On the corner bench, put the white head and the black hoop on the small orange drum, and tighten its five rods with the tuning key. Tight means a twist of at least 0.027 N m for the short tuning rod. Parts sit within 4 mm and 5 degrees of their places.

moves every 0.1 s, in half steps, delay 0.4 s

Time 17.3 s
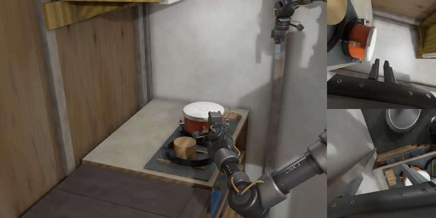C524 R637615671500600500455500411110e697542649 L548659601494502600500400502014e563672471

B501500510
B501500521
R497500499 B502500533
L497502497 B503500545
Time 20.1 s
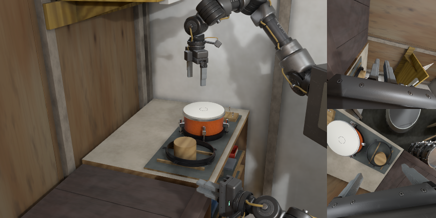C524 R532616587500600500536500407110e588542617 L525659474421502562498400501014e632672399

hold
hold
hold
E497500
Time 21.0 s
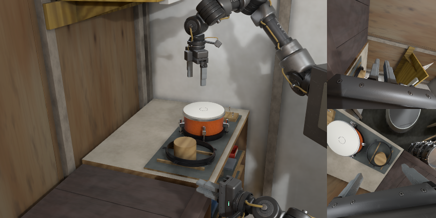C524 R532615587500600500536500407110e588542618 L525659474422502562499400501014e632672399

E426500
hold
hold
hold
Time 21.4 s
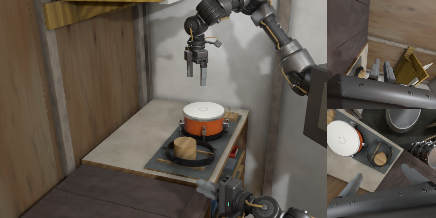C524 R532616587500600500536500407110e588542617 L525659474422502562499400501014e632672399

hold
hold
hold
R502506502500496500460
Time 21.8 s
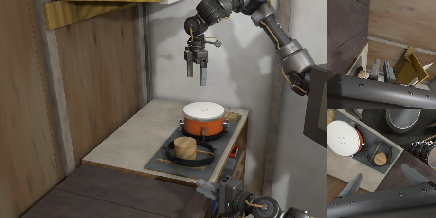C524 R532616587500600500536500407110e588542618 L525659474422502562499400501014e632672399

R515540508500480500460
R528580516502462502460
R537602523502448504460
R538606525502438504460
R537604521501432504460
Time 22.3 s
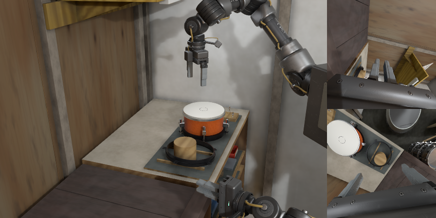C524 R532617588500600500538500408105e588542618 L525659474422502562499400501014e632672399

R537602519501428504461
R537602519501426504500
R537602521501426504500
R533604520501428504500
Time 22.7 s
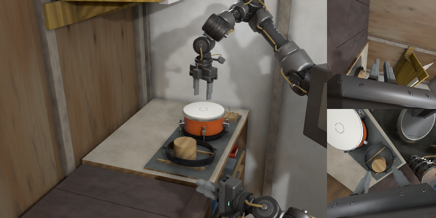C524 R539637592498600501570503429052e588550629 L525659474422502562499400501014e632672399

R530606516501430504500
R521608509501436504500
R513604504499444504500
R506594503498460502500
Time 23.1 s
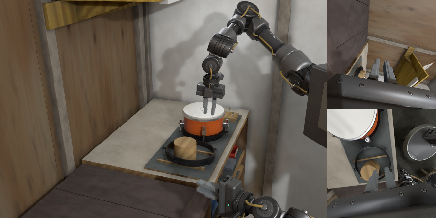C524 R546658596495600499596505473020e586563639 L525659474422502562499400501014e632672399

R502578502498478502500
R500554500500490502500
R502532500
R500512500
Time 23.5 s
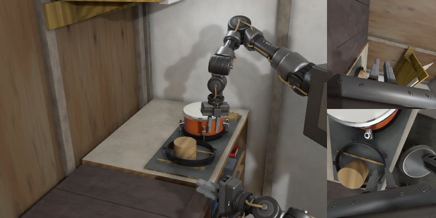C524 R550680598493600496598508516020e582578646 L525659474422502562498400501014e632672399

R500504500
hold
hold
hold
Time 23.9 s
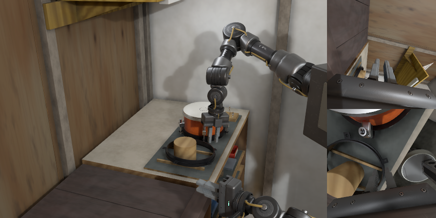C524 R551690598493600496597508523020e578585646 L525659474422502562498400501014e632672399

R500520498
R500540498
R500546498
R500536498498500500500
R502518500
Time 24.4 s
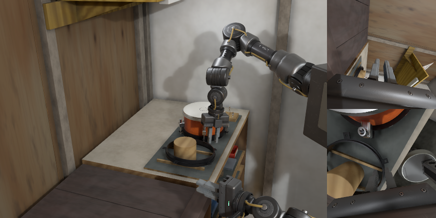C524 R550691598492600496597508523020e578586646 L525659474422502562499400501014e632672399

R502506500
hold
hold
hold
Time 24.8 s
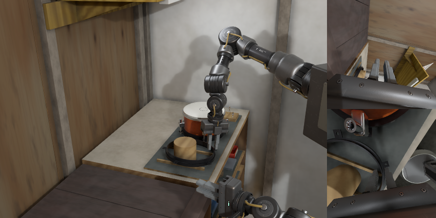C524 R550699598493600495597508522020e574589644 L525659474422502562498400501014e632672399

R500498500500500500480
hold
hold
hold
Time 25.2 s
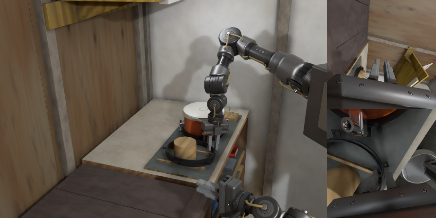C524 R550699598492600495597509522020e574590644 L525659474422502562499400501014e632672399

R500500500
hold
hold
hold
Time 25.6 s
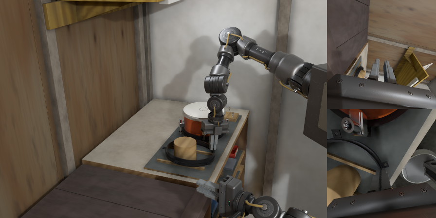C524 R550699598492600495597509522003e574590645 L525659474422502562499400501014e632672399

R496486497
R491464495
R493426495502500498500
R499394496503500496500e531440502
R502376498505500493500e534432498
R502378502505500493500e535430493
R504392516505498493500e542440501
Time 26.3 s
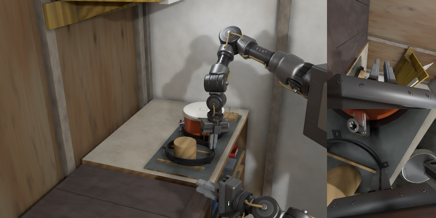C524 R550696598493600495597508522003e575588644 L525659474422502562498400501014e632672399

R506410533503496496500e552460513
R512442565502490498500e567484534
R519472596500484500500e581496546
R525494612500478502500e586492541
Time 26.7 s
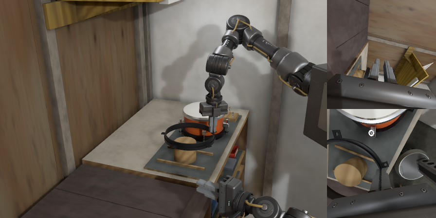C524 R550674597498600498597502522003e581575643 L525659474422502562499400501014e632672399

R526500620500474502500e585490533
R524500620502472502500e580492528
R523498618502472502500e571492519
R524498620502470502500e564488512
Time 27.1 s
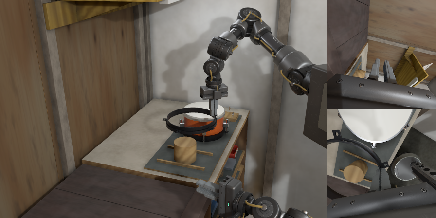C524 R552661609501600499596499529003e594570649 L525659474422502562499400501014e632672399

R524498622500470502500e553486505
R524498620500474502500
R523500616502478502500
R519506598502482502500
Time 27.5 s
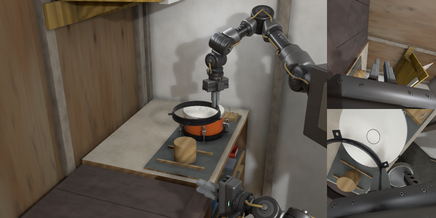C524 R557661633501600499588500547003e610569655 L525659474422502562499400501014e632672399

R516514577502486502500
R508518543
R502520518
R500512502
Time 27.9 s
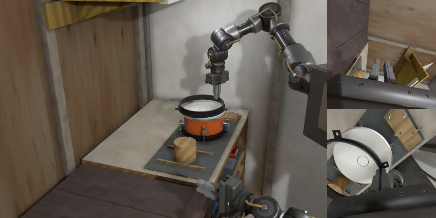C524 R562661657501600499577500563003e619566656 L525659474422502562499400501014e632672399

hold
hold
R500498498498500502500
hold
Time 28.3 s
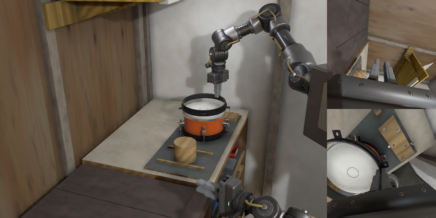C524 R564665668501600500573500568003e619568657 L525659474422502562499400501014e632672399

hold
hold
R500508498496500502500
R500518498495500505500
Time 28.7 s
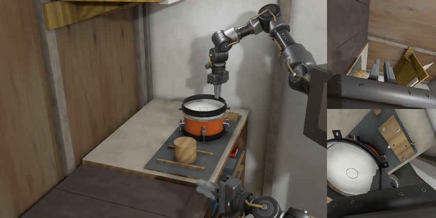C524 R564666668500600500573500568003e619568657 L525659474422502562499400501014e632672399

R500522500
R498518500
R500518498498500502500
R500516498
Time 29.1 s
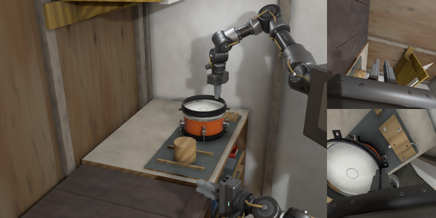C524 R564667668500600499573501568003e620569657 L525659474422502562499400501014e632672399

R500512498
R500508500
R500504500
hold
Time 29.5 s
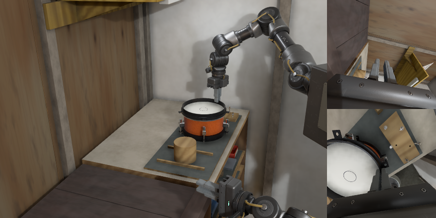C524 R564672668498600497573503568003e620572659 L525659474422502562498400501014e632672399

hold
R500500500500500500511
hold
hold
hold
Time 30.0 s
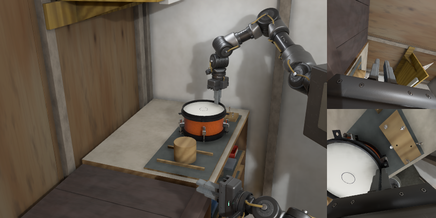C524 R564673668498600497573503568003e619573659 L525659474422502562499400501014e632672399

hold
hold
R500472502500476500500
R501448508502450500506
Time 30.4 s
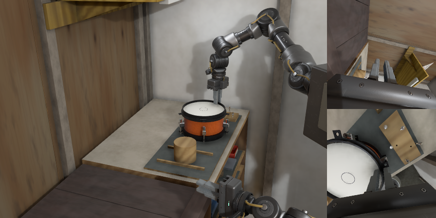C524 R564673668498600498573503568014e619573659 L525659474422502562499400501014e632672399

R502452530502430500500
R503476552502420500500
R503498568502414498500
R503512566502410500500
R502530550502408500500
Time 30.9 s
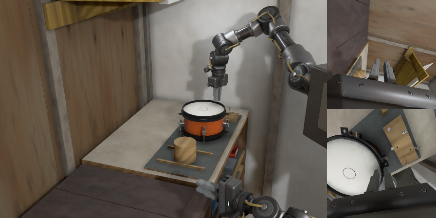C524 R564668669498600498561503579014e620569658 L525659474422502562498400501014e632672399

R502546530502410502500
R502562512502418502500
R501570506502428502500
R500570500502448500500
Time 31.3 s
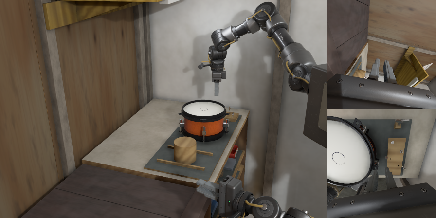C524 R564666681500600498507502600020e614566655 L525659474422502562498400501014e632672399

R500562500502468500500
R500544500
R500526500
R500510500500500502500
